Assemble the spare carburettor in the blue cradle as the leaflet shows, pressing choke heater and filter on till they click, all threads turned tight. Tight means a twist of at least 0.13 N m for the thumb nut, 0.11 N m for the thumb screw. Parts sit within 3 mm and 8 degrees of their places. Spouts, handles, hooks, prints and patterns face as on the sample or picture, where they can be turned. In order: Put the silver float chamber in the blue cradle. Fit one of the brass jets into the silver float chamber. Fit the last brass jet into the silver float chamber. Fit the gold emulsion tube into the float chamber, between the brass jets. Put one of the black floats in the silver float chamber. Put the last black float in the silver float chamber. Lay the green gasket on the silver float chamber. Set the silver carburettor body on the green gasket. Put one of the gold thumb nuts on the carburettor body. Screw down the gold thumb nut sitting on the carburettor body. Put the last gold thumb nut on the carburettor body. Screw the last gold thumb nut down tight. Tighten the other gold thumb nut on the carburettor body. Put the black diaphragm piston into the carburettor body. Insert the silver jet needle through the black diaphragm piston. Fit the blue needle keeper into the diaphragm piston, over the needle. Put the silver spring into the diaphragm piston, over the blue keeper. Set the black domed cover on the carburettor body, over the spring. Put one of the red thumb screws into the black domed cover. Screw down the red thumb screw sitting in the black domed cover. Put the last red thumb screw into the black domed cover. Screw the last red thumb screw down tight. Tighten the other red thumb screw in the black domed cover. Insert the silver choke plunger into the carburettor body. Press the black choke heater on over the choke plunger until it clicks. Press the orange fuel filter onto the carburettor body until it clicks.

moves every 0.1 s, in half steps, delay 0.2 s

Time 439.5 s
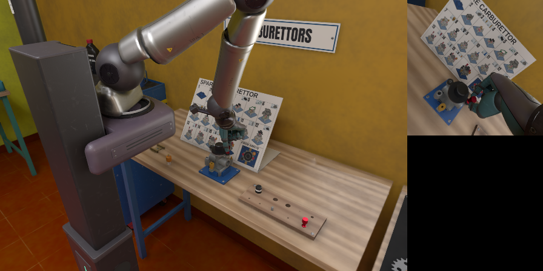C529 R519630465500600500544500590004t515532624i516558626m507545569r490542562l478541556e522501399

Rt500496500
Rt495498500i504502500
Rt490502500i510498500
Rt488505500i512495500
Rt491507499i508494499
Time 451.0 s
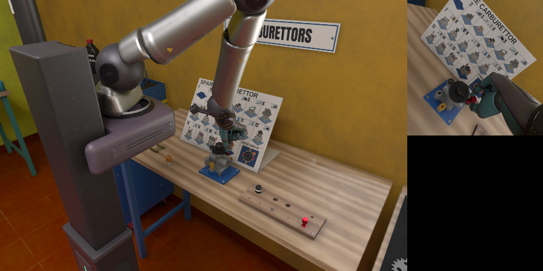C529 R519630465500600500544500590004t513533624i519557626m507545569r490542562l478541556e522501399

Rt502496500i499503500
Rt501495500i499504500
Rt497497500i502503500
Rt491500500i507500500
Rt488504500i511496500
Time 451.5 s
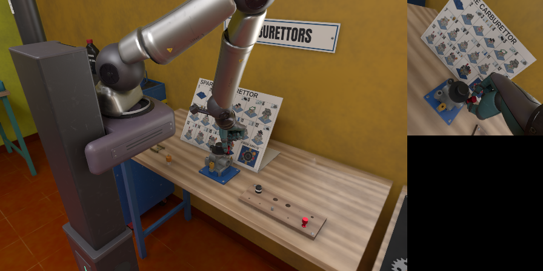C529 R519630465500600500544500590010t516528624i516561626m507545569r490542562l478541556e522501400

Rt489506500i510494500
Rt496507500i505493499
Rt504509499i498491498
Rt509511498i494489496
Rt510507499
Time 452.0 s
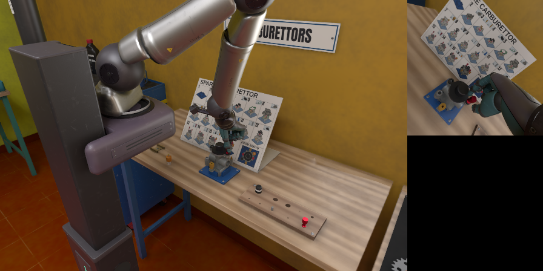C529 R519630465500600500544500590001t503534624i528555626m507545569r490542562l478541556e522501400

hold
Rt510507499i496492497
Rt509507498i495492497
Rt510508497i495492496
Rt510509497i495491496
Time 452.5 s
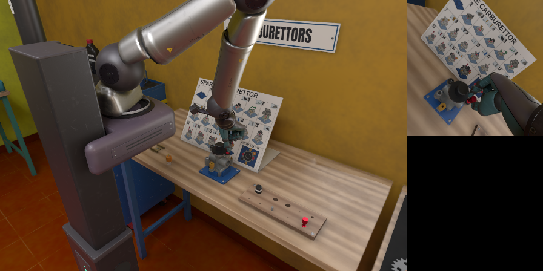C529 R519630465500600500544500590000t507536625i524554626m507545569r490542562l478541556e522501400

Rt510511496
Ri498489496
Rt507512496
Rt503500500i498500500
Rt502497500i498502500
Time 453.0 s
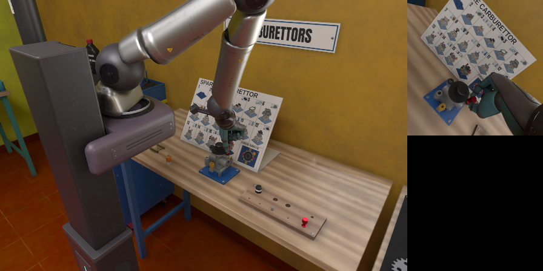C529 R519630465500600500544500590004t514533624i518557626m507545569r490542562l478541556e522501399

Rt502495499i498504499
Rt499496499i500503499
Rt494499500i506502500
Rt489503500i510498500
Rt488506500i511495500
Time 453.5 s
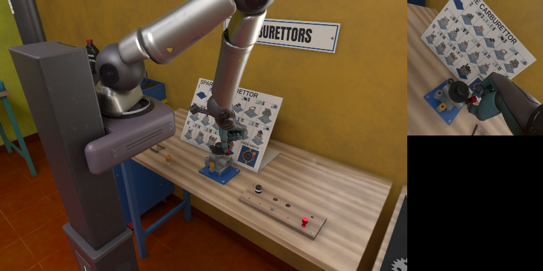C529 R519630465500600500544500590011t515528624i516561625m507545569r490542562l478541556e522501400

Rt493507500i507493499
Rt500508500i500492499
Rt507510499i495489497
Rt510511498i494489496
Rt510506499i496492497
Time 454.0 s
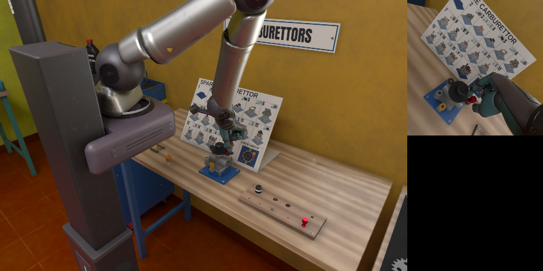C529 R519630465500600500544500590000t504536624i527554625m507545569r490542562l478541556e522501400

Ri496492497
Rt510507499i496492497
Rt510508498i495492496
Rt510508497
Rt511509496i496490495
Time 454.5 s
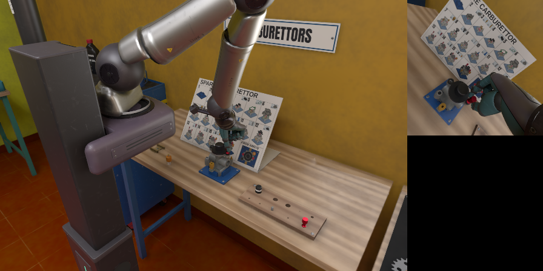C529 R519630465500600500544500590000t507536624i524555626m507545569r490542562l478541556e522501400

Rt510511496i497489496
hold
Ri499488496
Rt502499500i498501500
Rt502496500i499504500
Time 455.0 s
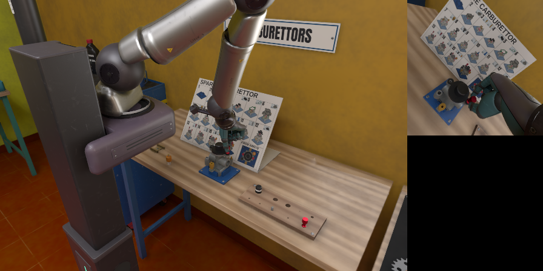C529 R519630465500600500544500590004t514533624i517558626m507545569r490542562l478541556e522501399

Rt501495500
Rt496497500i503502500
Rt490500500i508499500
Rt487505500i511496500
Rt490506499i510495499
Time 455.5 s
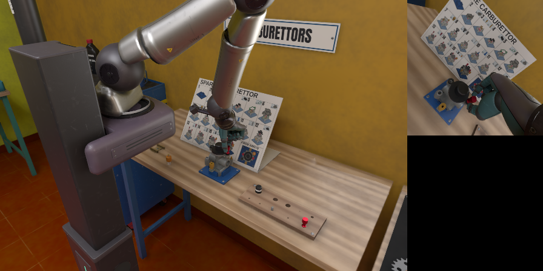C529 R519630465500600500544500590010t514528624i518561626m507545569r490542562l478541556e522501400

Rt497508499i503493499
Rt505510499i497491498
Rt510511499i494488497
Rt510507499i495491497
Rt510506499i496492497
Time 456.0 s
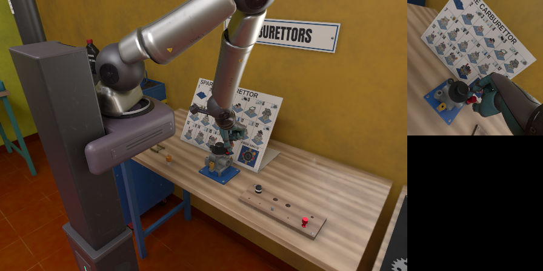C529 R519630465500600500544500590000t505537624i526553625m507545569r490542562l478541556e522501400

hold
Rt510507498i496492496
Rt510508497i495492495
Rt511509497
Ri496490496
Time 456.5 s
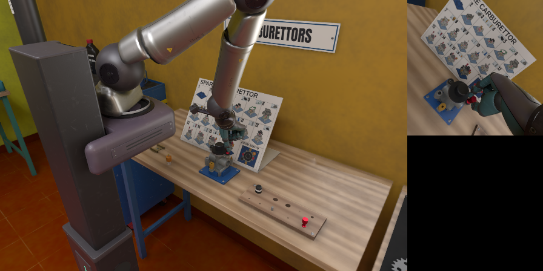C529 R519630465500600500544500590000t508535624i523555626m507545569r490542562l478541556e522501400

Rt509511496i497489496
hold
Rt503499500i498500500
Rt502497500i499503500
Rt501495500i499504500
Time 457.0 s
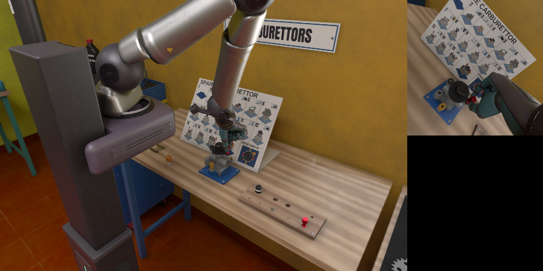C529 R519630465500600500544500590004t515532624i516558626m507545569r490542562l478541556e522501399

Rt499497500i502503500
Rt493499500i507501500
Rt489503500i511497500
Rt488506500i511494500
Rt494507499i506493499
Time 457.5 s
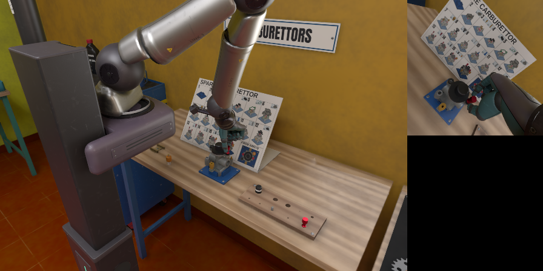C529 R519630465500600500544500590010t512528624i520562626m507545569r490542562l478541556e522501400

Rt502509499i499491498
Rt508511499i494489497
Rt509511499i494489497
Rt509506499i495492497
Rt510506499i496493497
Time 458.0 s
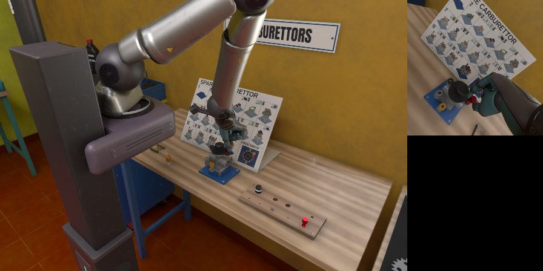C529 R519630465500600500544500590000t506537624i526553625m507545569r490542562l478541556e522501400

Rt510507498i495493496
Rt510508497
Rt511509497i496491496
Ri496490496
R498500498t509511496
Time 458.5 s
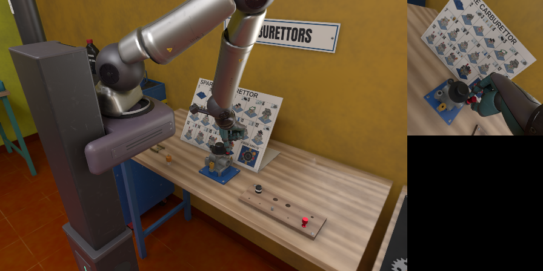C529 R519630465500600500544500590001t509534624i522556626m507545569r490542562l478541556e522501400

hold
Rt506513496i500488496
Rt502498500i499502500
Rt502495500i499505500
Rt500495500
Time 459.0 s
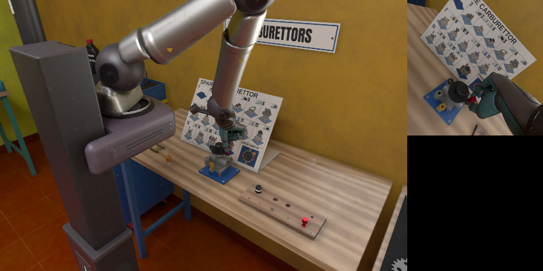C529 R519630465500600500544500590004t515532624i517558626m507545569r490542562l478541556e522501400

Rt495498500i504502500
Rt490502500i509498500
Rt488505500i512495500
Rt491507499i508493499
Rt499508499i502493498
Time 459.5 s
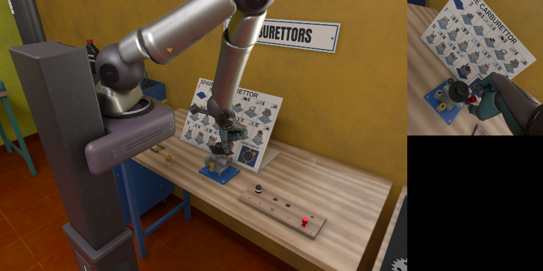C529 R519630465500600500544500590009t509529624i523561626m507545569r490542562l478541556e522501400

Rt506510499i496490497
Rt510511499i494489497
Rt510506500i495492498
hold
Rt510507498
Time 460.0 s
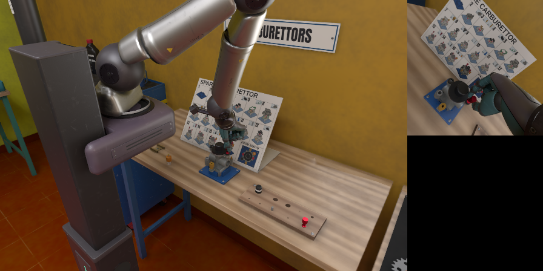C529 R519630465500600500544500590000t506537624i526553625m507545569r490542562l478541556e522501400

Ri496492496
Rt510508497i495491496
Rt510509497
Rt510510496i496490495
Rt509512496i497489496
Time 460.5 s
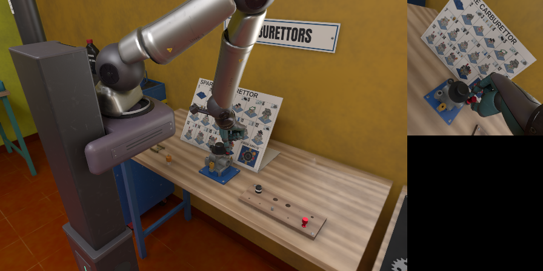C529 R519630465500600500544500590001t509534624i522555626m507545569r490542562l478541556e522501400

hold
Rt503499500i499501500
Rt502496500i500503500
Rt501495499i500504499
Rt497497499i502503499
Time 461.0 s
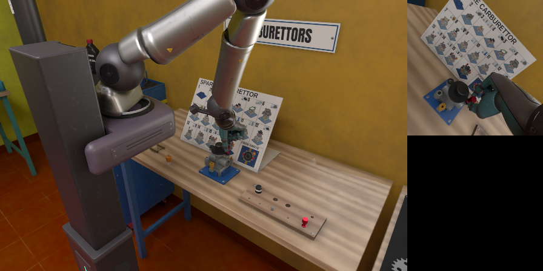C529 R519630465500600500544500590006t516531624i516559626m507545569r490542562l478541556e522501399

Rt491500500i507500500
Rt488504500i511497500
Rt489506500i510494500
Rt496507500i505493499
Rt503509500i498491499
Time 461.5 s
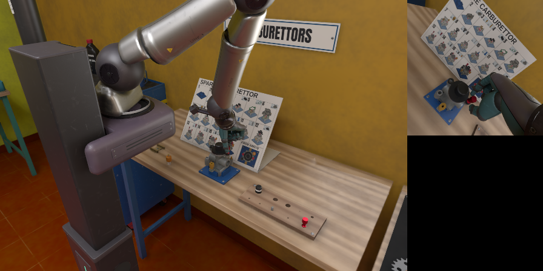C529 R519630465500600500544500590007t506530624i525560626m507545569r490542562l478541556e522501400

Rt509511499i494488497
Rt510507499
Ri496492497
Rt510507499i496493497
Rt510507498i496492496
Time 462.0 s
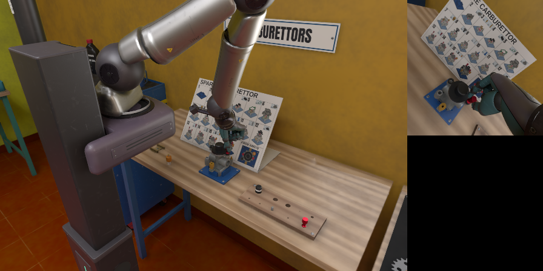C529 R519630465500600500544500590000t506536624i525553626m507545569r490542562l478541556e522501400

Rt510508497i495492496
Rt510509497
Rt510510497i496490496
Rt509511496i497489495
Rt508512496
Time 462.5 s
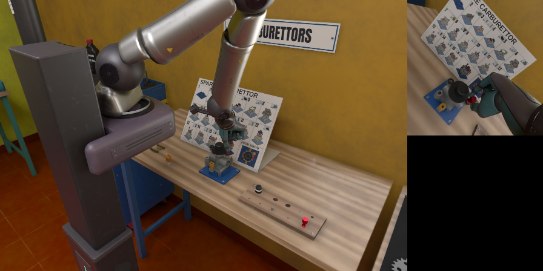C529 R519630465500600500544500590003t511533624i521556626m507545569r490542562l478541556e522501400

Rt503500500i497500500
Rt502497500i499502500
Rt501495500i499504500
Rt499496499i501503499
Rt494499500i506501500
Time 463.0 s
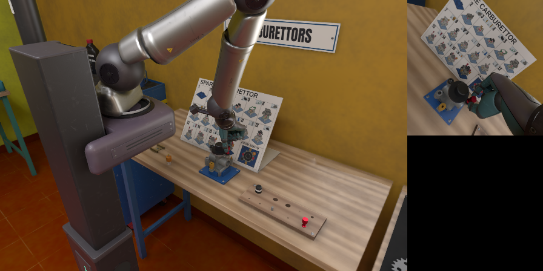C529 R519630465500600500544500590007t516530625i515560626m507545569r490542562l478541556e522501399

Rt489503500i510498500
Rt488506500i511495500
Rt493507500i507494500
Rt500508500i500492499
Rt507510499i495489497
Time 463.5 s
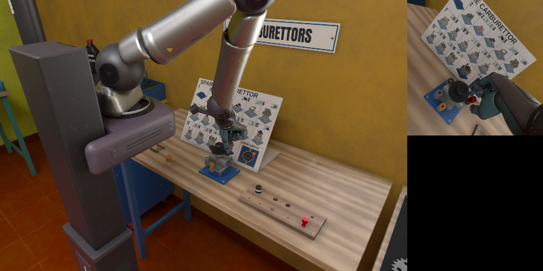C529 R519630465500600500544500590005t504532624i527558626m507545569r490542562l478541556e522501400

Rt510511498i494488496
Rt510506499i496492497
Ri496492497
Rt510507498
Rt510508497i495492496
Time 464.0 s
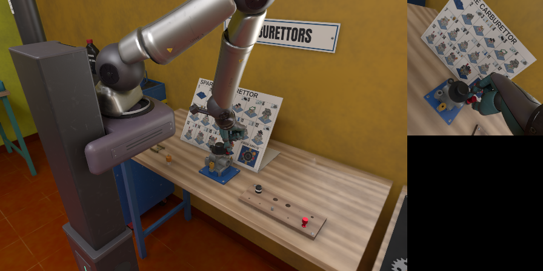C529 R519630465500600500544500590000t506537624i525553625m507545569r490542562l478541556e522501400

Rt510509497
Rt510510497i495491496
Rt510511496
hold
hold
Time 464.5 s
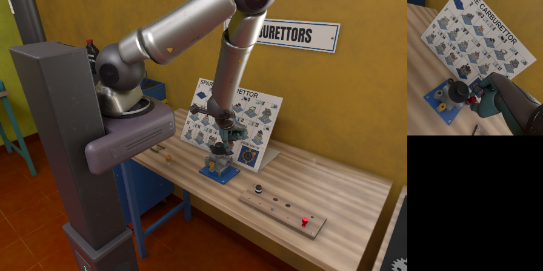C529 R519630465500600500544500590003t511533625i519557626m507545569r490542562l478541556e522501400

Rt502499500i498501500
Rt502496500i498504500
Rt501496500i498504500
Rt497497499i503502499
Rt491500500i509499500
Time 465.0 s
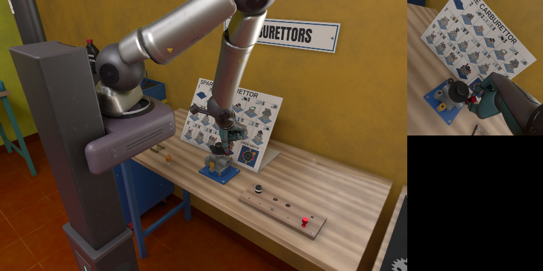C529 R519630465500600500544500590008t516530624i516560626m507545569r490542562l478541556e522501399

Rt488504500i512496500
Rt489506500i509495500
Rt497508500i503493499
Rt505510499i497490498
Rt510512498i494488496
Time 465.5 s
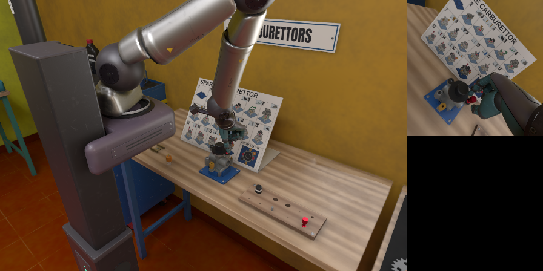C529 R519630465500600500544500590004t503532624i528557626m507545569r490542562l478541556e522501400

Rt510507499i494492497
hold
Rt510506499
Rt510507498
R500500498t510508497i496491496
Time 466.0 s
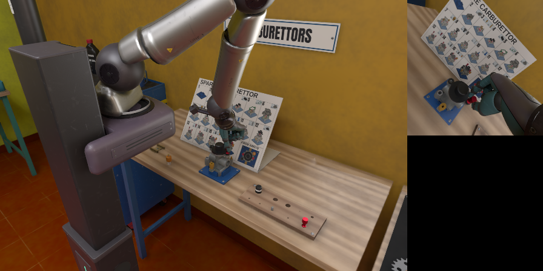C529 R519630465500600500544500590000t506536624i524554626m507545569r490542562l478541556e522501400

Rt510509497
Rt510510496i496490495
Rt509511496i497489495
Rt508512496
Rt503499500i498500500
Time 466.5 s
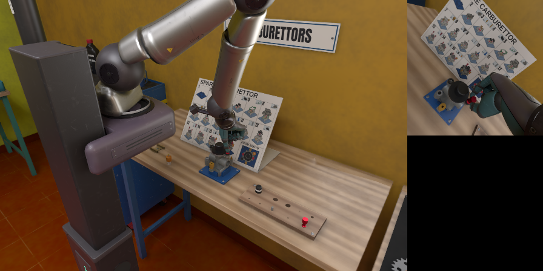C529 R519630465500600500544500590003t512533624i519557626m507545569r490542562l478541556e522501399

Rt502497500i499503500
Rt502495500i499504500
Rt499497500i502503500
Rt493499500i506501500
Rt489503500i511497500
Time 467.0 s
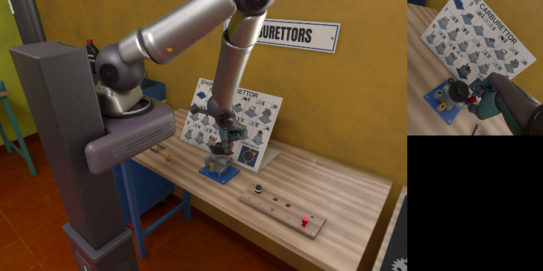C529 R519630465500600500544500590009t516529624i515561626m507545569r490542562l478541556e522501399

Rt489506500i511494500
Rt494507500i506493500
Rt502509499i499492498
Rt508511498i494489496
Rt509511498i494489496
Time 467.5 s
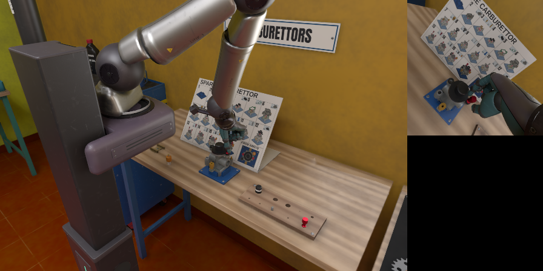C529 R519630465500600500544500590001t503534624i528555626m507545569r490542562l478541556e522501400

Rt509506499i495492497
hold
Rt510506499
hold
Rt510508498i496492496
